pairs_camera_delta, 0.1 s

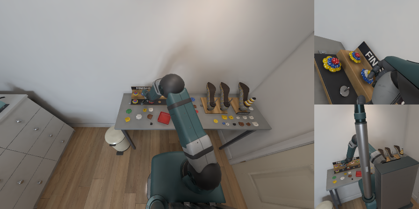R -110 -64 982, -8 39 92, -42 -85 32, 28, tips 16 18 109, 16 78 110, 6 44 74. Base. Camera 802, 0 -61 -79

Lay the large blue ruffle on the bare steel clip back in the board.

position x=+45 y=-10 z=-8 rotation rx=-0.5 ry=+2.5 rz=+3.2 grip=+6 thumb thumb_x=-1 thumb_y=-4 thumb_z=+1 index index_x=+0 index_y=+3 index_z=+0 middle middle_x=+0 middle_y=-1 middle_z=-1 | base forward=+0 left=+0 turn_left=+0.0
